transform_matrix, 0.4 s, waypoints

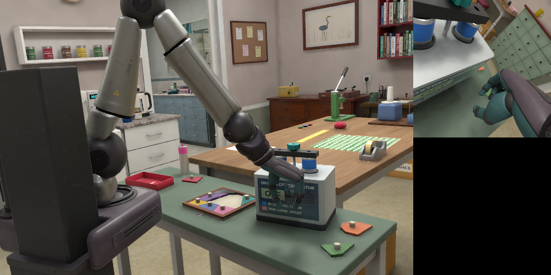R 280 -380 94, 0 1 -100, 35 -94 -1, 12, tips 15 28 124, 15 67 126, 7 43 74, -10 40 66, -22 39 60. Camera -578 -569 451, 89 41 -19, 41 -91 -8
matrix: 0.935 0.354 0.000 0.280 0.354 -0.935 0.009 -0.380 0.003 -0.009 -1.000 0.094; gripper: 0.012; thumb: 0.015 0.028 0.124; index: 0.015 0.067 0.126; middle: 0.007 0.043 0.074; ring: -0.010 0.040 0.066; little: -0.022 0.039 0.060

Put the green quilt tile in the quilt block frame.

matrix: 0.952 0.307 -0.003 0.240 0.307 -0.952 0.009 -0.501 0.000 -0.010 -1.000 0.057; index: 0.016 0.067 0.125; middle: 0.007 0.043 0.073; ring: -0.010 0.040 0.065; little: -0.022 0.040 0.059
